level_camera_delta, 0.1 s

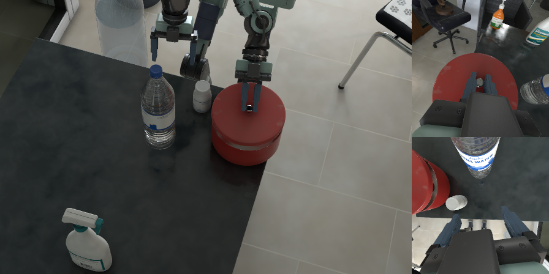R -51 1435 1147, -3 96 -29, -99 0 10, 94. L 155 1454 997, -9 58 -81, -99 0 10, 20. Camera 1602, 2 85 53, 100 -3 0

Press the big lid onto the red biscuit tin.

R500500500500500500500 L500501500500500500480
